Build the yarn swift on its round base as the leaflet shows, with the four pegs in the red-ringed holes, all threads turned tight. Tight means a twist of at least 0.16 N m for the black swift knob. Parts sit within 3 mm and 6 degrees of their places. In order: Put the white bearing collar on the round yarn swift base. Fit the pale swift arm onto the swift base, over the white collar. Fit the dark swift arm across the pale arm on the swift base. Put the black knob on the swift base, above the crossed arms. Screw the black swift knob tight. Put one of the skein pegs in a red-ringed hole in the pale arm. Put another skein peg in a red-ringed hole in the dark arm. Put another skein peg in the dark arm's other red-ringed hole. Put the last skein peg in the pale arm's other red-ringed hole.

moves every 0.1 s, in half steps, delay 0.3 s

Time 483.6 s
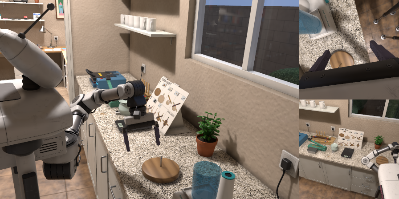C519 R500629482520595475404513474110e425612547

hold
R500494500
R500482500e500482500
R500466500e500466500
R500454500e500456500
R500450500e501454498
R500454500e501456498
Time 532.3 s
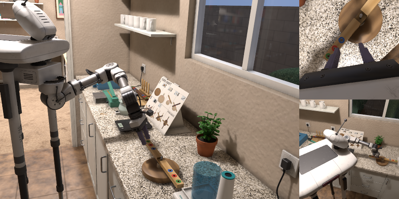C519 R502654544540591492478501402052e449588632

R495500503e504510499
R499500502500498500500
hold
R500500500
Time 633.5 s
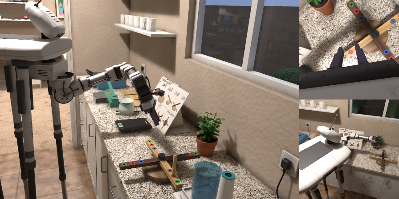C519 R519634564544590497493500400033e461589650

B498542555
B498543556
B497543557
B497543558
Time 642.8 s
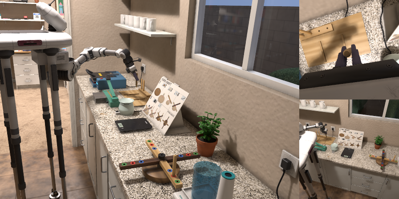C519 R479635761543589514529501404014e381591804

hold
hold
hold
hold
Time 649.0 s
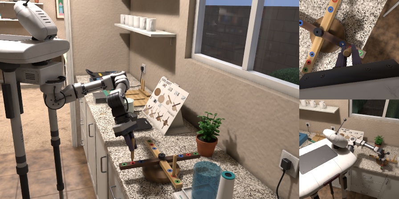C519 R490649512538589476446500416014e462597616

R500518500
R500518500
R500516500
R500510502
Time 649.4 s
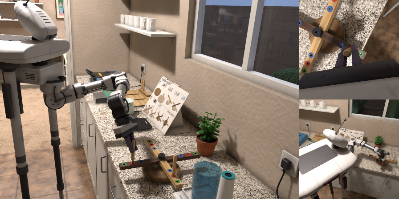C519 R490652512538589476446500416014e462598616

R500506502
hold
hold
R500510500502498498500
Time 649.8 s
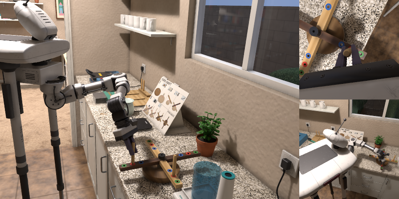C519 R490654512538589475446500416014e462599616

R500516500503498495500
R500518498503500495500
R500516500503500495500
R500512500
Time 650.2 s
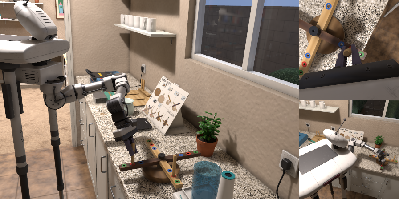C519 R490655512539589476446501416014e462599615

hold
hold
R502502502500500502500
R502498502499500506500
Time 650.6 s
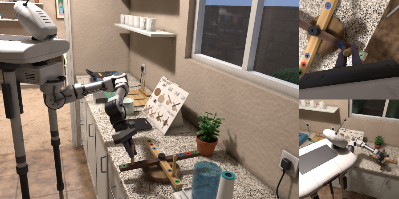C519 R489657511542588477446504416014e463599615

R504494501499500506500
R502490502499500504519
R500492502498500502500
hold
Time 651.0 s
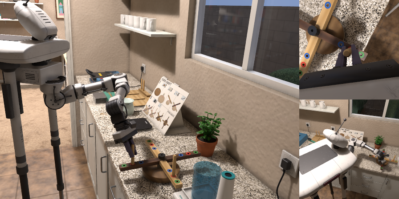C519 R490656512539589477446502416014e462600615

hold
hold
hold
hold
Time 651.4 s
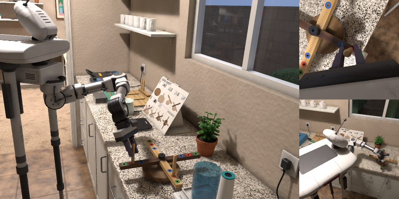C519 R490655512538589476446500416033e462600616

hold
R500484500
R498462500500498500500
R497436507500496502500
R499418515500494500500
R508414535500490500500
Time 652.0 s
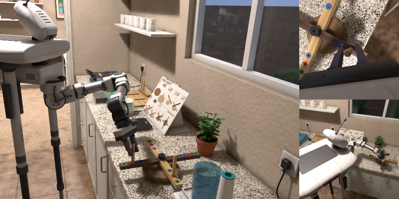C519 R490651512538589476447500415033e462598616

R519424557500486500500
R534456578500482500500
R543486591500480500500
R546508596500480500500
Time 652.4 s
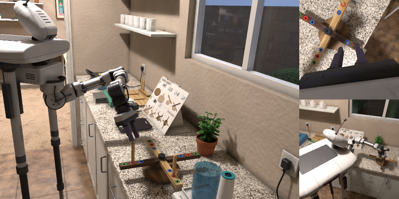C519 R492634519540589479453500412033e458589621

R547518598500480500500
R547522598500480500500
R546520596500480500500
R545520592500480500500
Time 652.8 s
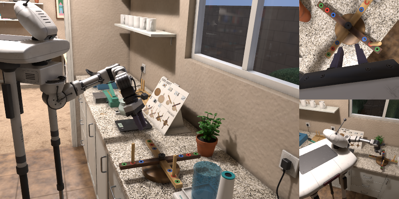C519 R501634540542589485467500406033e451591634

R542518585502482500500
R531514565502486500500
R520508543500492500500
R511504520500496500500
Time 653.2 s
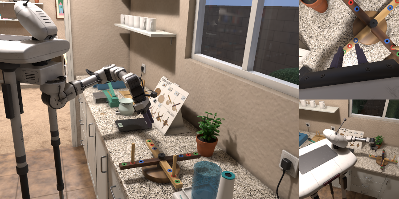C519 R511638560544590491481500402033e444594645

R503502505
hold
hold
hold
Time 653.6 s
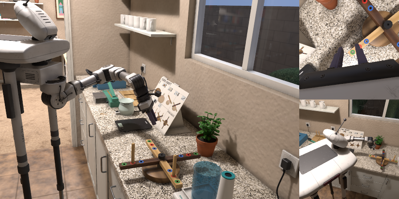C519 R514639566544590493485500401033e442595647

B500503503
B500507508
B500511514
B500515520
B499519525
B499524530
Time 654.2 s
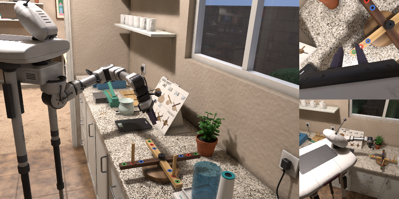C519 R514639570544590494486500401033e442595652

B499528535
B499531539
B499533543
B498536547
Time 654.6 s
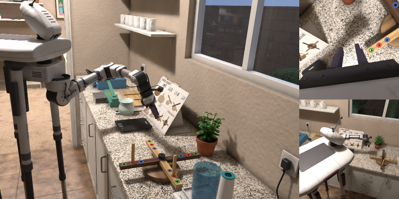C519 R518639595544590498494500400033e439595672

B498539550
B498541552
B498542554
B498543555
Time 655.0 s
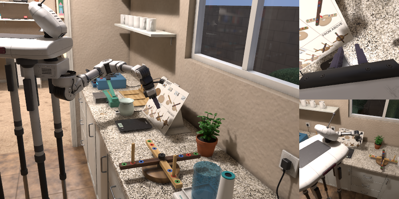C519 R519639637544590504508500400033e430595704

B498543556
B497543556
B497543555
B498542554
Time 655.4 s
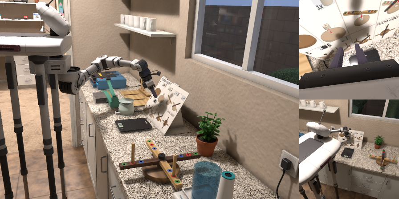C519 R514639687543590511524500403033e414595739

B498541552
B498539550
B498536547
B499533544
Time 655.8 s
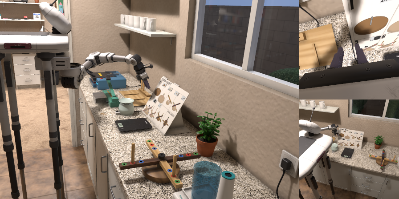C519 R499639737541590518540500408033e393595771

B499531540
B499528535
B499524530
B500519525
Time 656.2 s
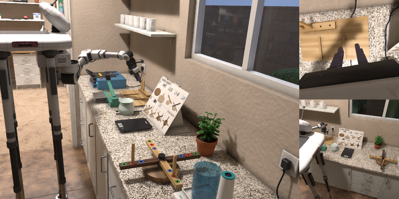C519 R481639776538590523552500415033e371595794

B500515520
B500511515
B500507509
hold
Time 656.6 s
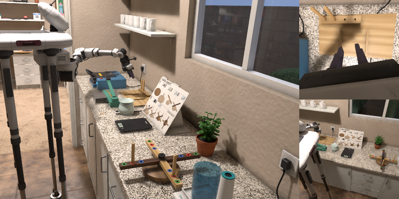C519 R466639799536590526560500420033e358595806

hold
hold
hold
hold
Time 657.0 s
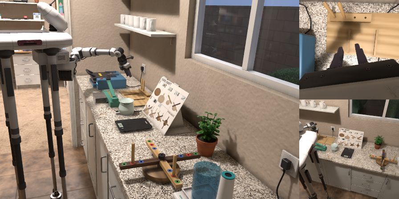C519 R463639805535590527561500421033e355595808

R512504511
R528508523
R548512540
R564516555
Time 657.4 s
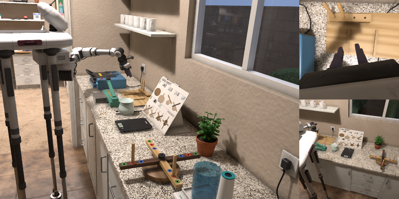C519 R463639805535590527561500421033e356595808

R574520565
R578522567501500498500
R571522563
R561520553
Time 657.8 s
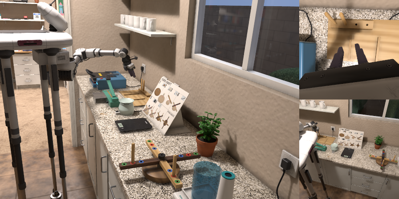C519 R474642815535590527561500421033e367598808

R545520540
R530518527
R515510513501500498500
hold
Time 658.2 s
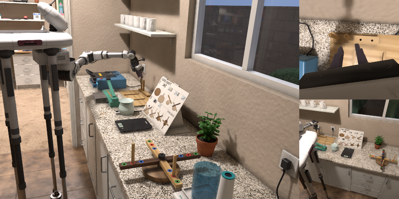C519 R489647827535590527561500421033e380602806

hold
R499500502
R499502502
R502514504
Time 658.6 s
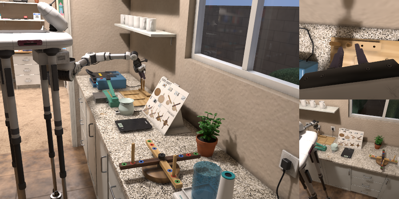C519 R491649829535590527561500421033e381603806

R507528507
R511544512
R512552515
R508554513
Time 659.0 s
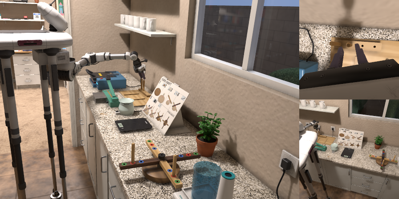C519 R492651830535589528561500421033e382605806

R506546506
R502540501
R502532501
R500518500
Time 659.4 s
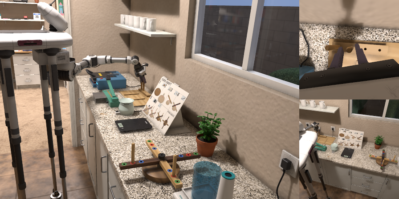C519 R494662833535590527561500421033e384611806

hold
hold
R500500500500500500467
hold
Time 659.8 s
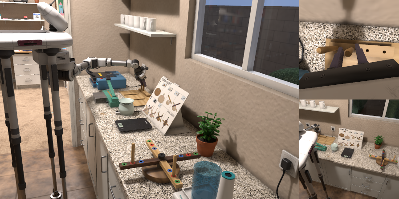C519 R494668833535589527561500421033e384613806

hold
hold
hold
hold
hold
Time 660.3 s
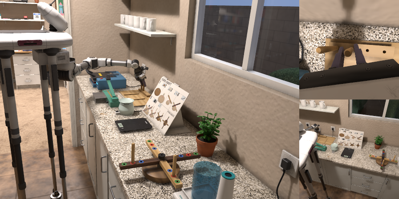C519 R494668833535589527561500421014e384613806

hold
hold
hold
hold
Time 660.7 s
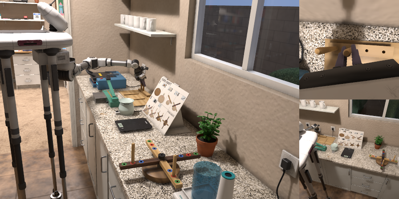C519 R494668833535589527561500421014e384613806

hold
hold
hold
hold
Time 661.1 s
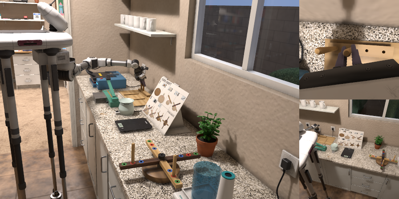C519 R494668833535589527561500421014e384613806

hold
R500484500
R500464500
R499444497
R496430495
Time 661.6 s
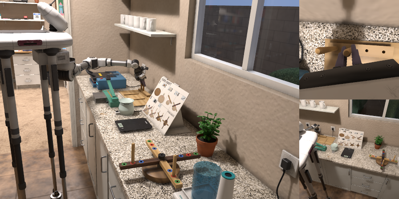C519 R494668833535590527561500421014e384612806

R481422482500502500500
R460424466500504500500
R437442450500504500500
R423462438499506502500
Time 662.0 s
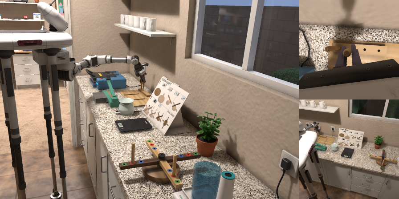C519 R493655832535589528561500421014e382605806

R418476432499508502500
R418482432499508502500
R419484433499506502500
R425486440497506501500e432494500
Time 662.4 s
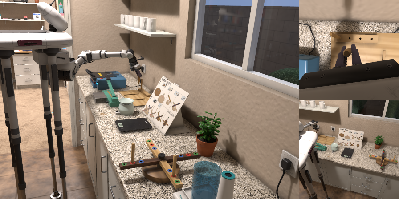C519 R479643821537589527558500418014e366598808

R442488454497506501500e450500500
R461492469
R482498483
hold
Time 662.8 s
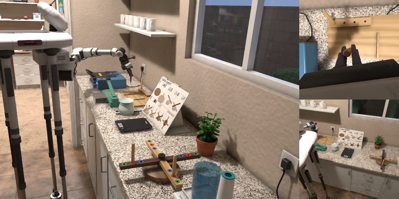C519 R463639807538589525554500416014e351596809

hold
R500500500
hold
B500497497
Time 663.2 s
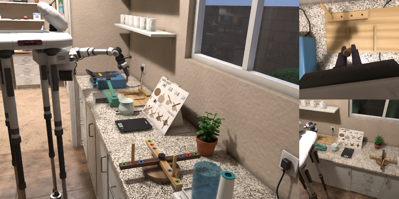C519 R459638804538589524553500415014e350596809

B500493492
B500489485
B500485480
B499480474
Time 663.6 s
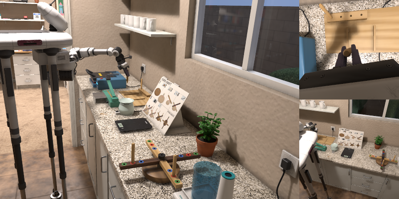C519 R461638802538589523552500415014e351596807

B499476469
B499473464
B499470460
B499466456
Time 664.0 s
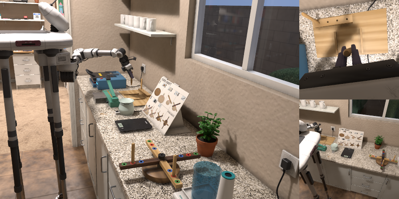C519 R473638782540589520546500411014e365596796

B499463452
B498461449
B498460447
B498458445
